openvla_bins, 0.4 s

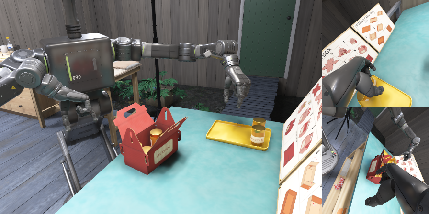R -268 54 815, 23 95 21, 72 -31 62, 57, tips 15 -2 124, 15 96 126, 7 44 74, -10 41 66, -21 39 60. L 278 -20 932, -8 95 30, -41 -30 86, 35, tips 15 -12 124, 15 -81 126, 6 -43 74, -10 -40 66, -22 -39 60. Base. Camera 554, -5 -92 -40

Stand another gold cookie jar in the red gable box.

128 128 128 128 128 128 152 128 128 128 128 128 128 128 128 128 128 128 128 128 128 128 197 172 134 119 54 119 93 128 128 128 128 128 128 128 128 128 128 128 128 128 128 128 128 128 128
